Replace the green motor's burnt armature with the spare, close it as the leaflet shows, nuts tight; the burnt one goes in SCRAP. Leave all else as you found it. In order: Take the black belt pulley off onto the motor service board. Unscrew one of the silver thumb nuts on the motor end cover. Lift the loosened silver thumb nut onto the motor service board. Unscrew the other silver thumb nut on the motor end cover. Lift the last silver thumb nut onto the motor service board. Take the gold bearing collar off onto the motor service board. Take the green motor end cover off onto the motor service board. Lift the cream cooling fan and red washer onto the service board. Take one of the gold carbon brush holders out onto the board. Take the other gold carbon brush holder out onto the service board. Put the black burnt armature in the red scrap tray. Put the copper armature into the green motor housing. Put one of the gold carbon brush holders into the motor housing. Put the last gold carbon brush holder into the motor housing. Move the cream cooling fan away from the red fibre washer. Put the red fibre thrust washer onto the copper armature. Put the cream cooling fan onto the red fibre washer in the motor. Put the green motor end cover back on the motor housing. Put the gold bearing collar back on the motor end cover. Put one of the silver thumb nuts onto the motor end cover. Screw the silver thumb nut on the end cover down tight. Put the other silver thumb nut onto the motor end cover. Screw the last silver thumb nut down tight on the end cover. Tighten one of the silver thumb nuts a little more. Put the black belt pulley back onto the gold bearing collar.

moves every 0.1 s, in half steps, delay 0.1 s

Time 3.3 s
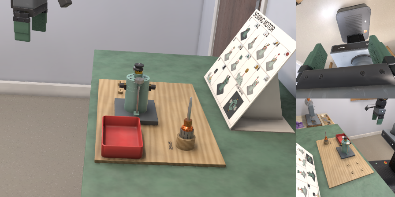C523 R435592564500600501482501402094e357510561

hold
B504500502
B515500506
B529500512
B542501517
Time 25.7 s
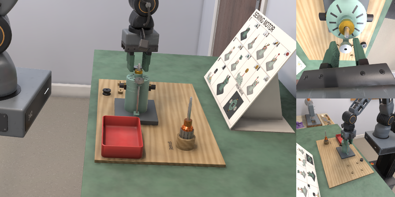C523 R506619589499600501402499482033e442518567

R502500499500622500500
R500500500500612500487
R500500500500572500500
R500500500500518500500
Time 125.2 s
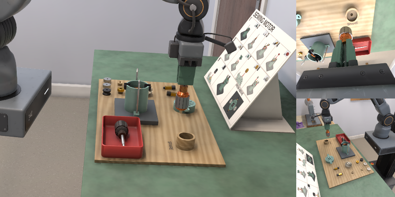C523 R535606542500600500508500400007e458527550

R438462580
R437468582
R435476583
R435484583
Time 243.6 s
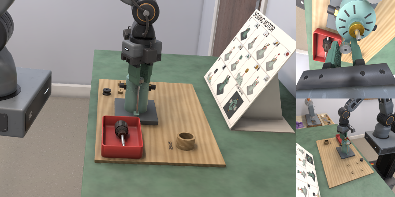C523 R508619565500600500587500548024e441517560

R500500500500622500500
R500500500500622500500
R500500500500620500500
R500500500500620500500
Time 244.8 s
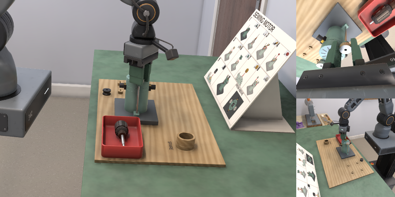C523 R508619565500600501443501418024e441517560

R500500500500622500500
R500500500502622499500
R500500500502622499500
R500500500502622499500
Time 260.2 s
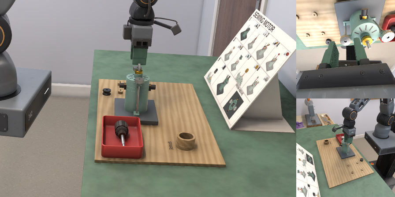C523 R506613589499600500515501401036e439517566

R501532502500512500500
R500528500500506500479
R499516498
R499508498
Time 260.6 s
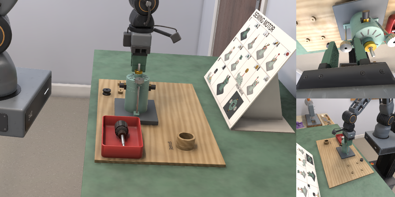C523 R506619589499600500509500400036e441518567

R500502500
hold
hold
hold
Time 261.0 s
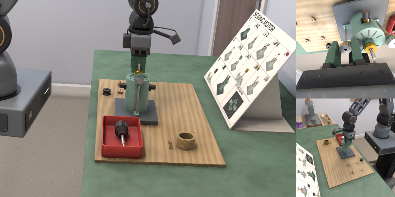C523 R506619589499600500509501400024e442518568

R500500500500518500500
R500500500500546500500
R500500500500566500500
R500500500500570500500
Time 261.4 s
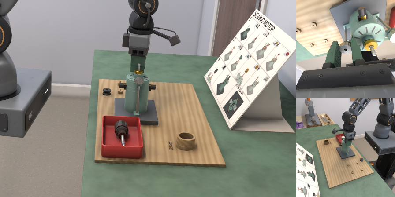C523 R506619589500600500487500401024e442518568

R500500500500570500500
R500500500500572500500
R500500500500572500500
R500500500500572500500
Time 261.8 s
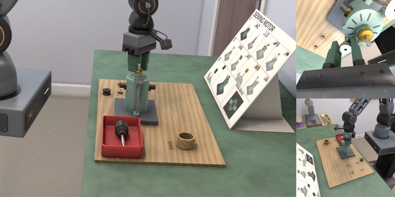C523 R506619589500600501439500421024e442518568

R500500500500560500500
R500500500500542500500
R500500500500528500500
R500500500500490500500
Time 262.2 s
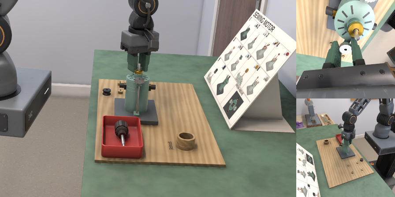C523 R506619589500600501413500450025e442518568

hold
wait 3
R500500500500498500511
hold
hold
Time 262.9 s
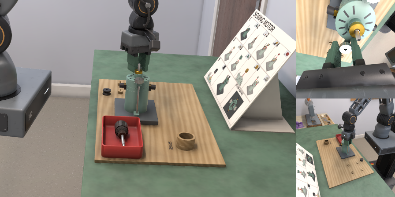C523 R506619589500600501418500443024e442518568

hold
hold
hold
R500492500500498500500
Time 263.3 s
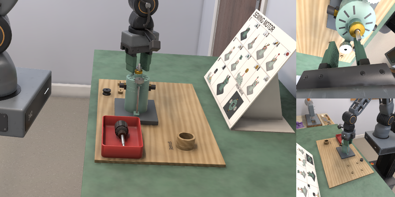C523 R506619589500600501418500443035e442518568

R498476501500496500500
R485460514500484500500
R461456535500462500500
R441468555500446500503
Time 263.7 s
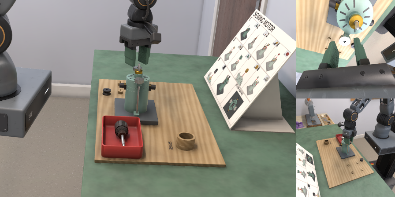C523 R504614591500600501424500436035e439517567

R428496568500440500500
R430530566500436500500
R438562558501436502500
R455586543501436502500
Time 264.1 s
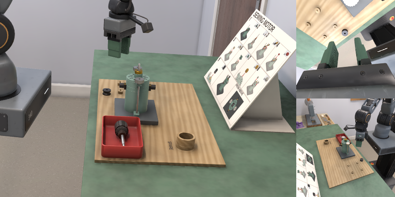C523 R488617606500600500465500406038e431515570

R471600528501438502500
R482594516500444500500
R490574507500458500500
R497544502500474500500
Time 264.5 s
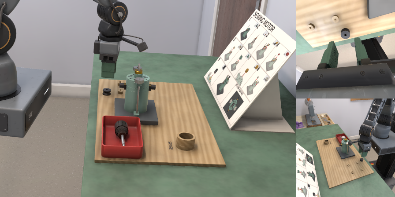C523 R484634610500600500501500400038e438519577

R500520500
hold
hold
hold
R500512500
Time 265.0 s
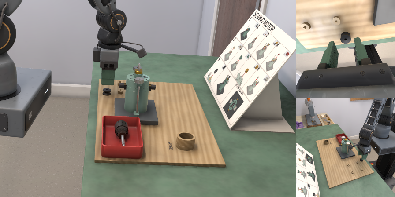C523 R483638610500600500509500400038e442521580

R499526498500498500500
R499538498
R500542500
R500534500
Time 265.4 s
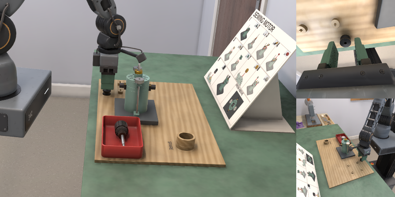C523 R483644609499600500510500400038e446524583

R500520500
R500508500
hold
R500500500
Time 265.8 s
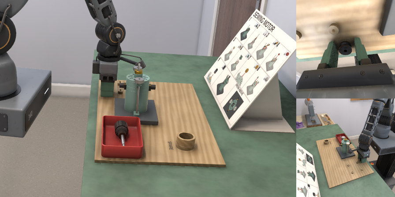C523 R483648609500600500510500400038e448526584

R499500498500500500478
hold
R500500500
hold
hold
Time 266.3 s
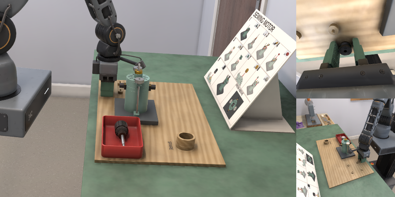C523 R483648609500600500510500400025e448526584

hold
hold
hold
R500480500
R502456496
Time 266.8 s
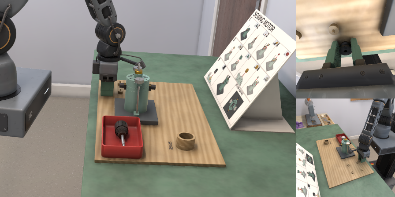C523 R483647610499600500510500400025e447525583

R509428488
R516408478
R524400466
R531402456500502500500
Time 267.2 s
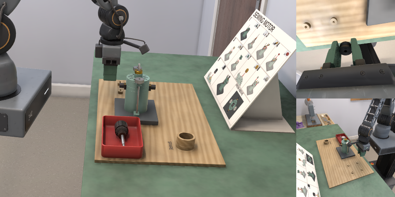C523 R486629605500600500510500400025e437517574

R541410445
R545418437
R550426431
R554436426
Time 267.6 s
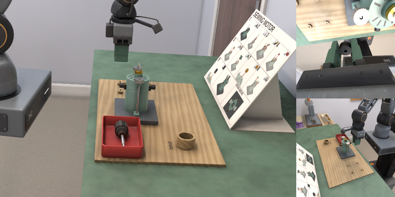C523 R496611593500600501509501400025e431514566

R556454422
R552478427
R538506448
R521524471
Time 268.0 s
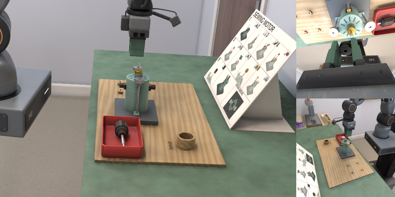C523 R505605579500600501509501400025e432514563

R509522488
hold
hold
hold
R500502500
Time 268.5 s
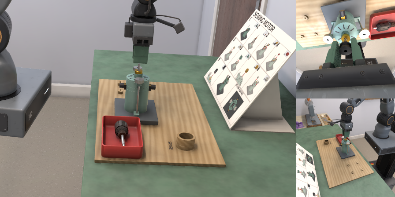C523 R507608577500600500509501400025e436515562

R500508500
R500512500
R500512500
R500512500
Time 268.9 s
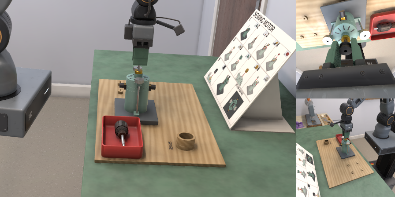C523 R507610577500600500509500400025e437515563

R500512500
R500510500
R500510500500502500500
R500512500
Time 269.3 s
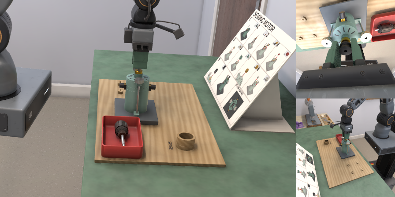C523 R507613577500600500508500400025e438516563

R500512500
R498508501
hold
R500502500
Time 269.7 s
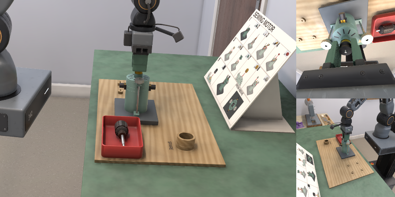C523 R507614577500600500508500400025e439516563

hold
R500500500
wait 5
R500500500500500500513
hold
hold
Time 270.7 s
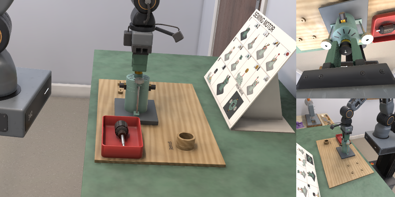C523 R507614577500600500508500400025e439516563

hold
hold
R500488500
R499470498
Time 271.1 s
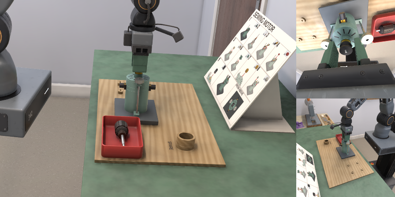C523 R507613577500600500508500400038e438516563

R493442498
R483420498500500500540
R463414498501500502540
R445422494501500502540
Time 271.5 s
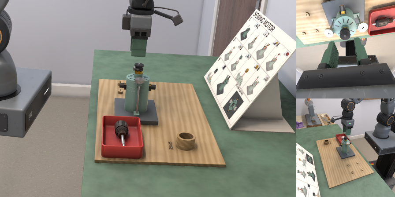C523 R504601577500600501508501400038e432514562

R445442494500500500539
R455462497
R473482498
hold
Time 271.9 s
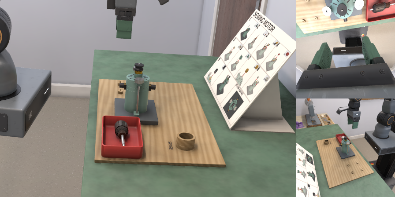C523 R494589576500600501508501400073e417511559

hold
hold
hold
hold
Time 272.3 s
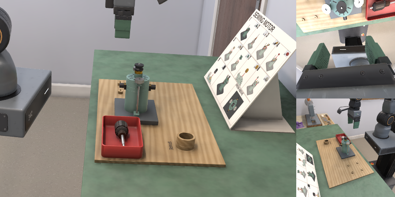C523 R493589576500600501508501400080e415511559

hold
hold
hold
hold
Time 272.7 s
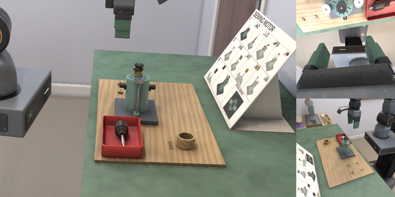C523 R493589576500600501508501400080e416511559

hold
hold
hold
hold
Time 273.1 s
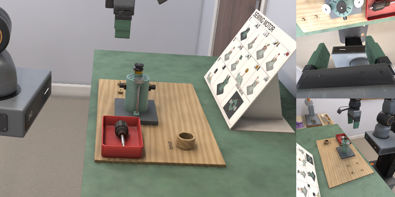C523 R493589576500600501508501400080e416511559

done
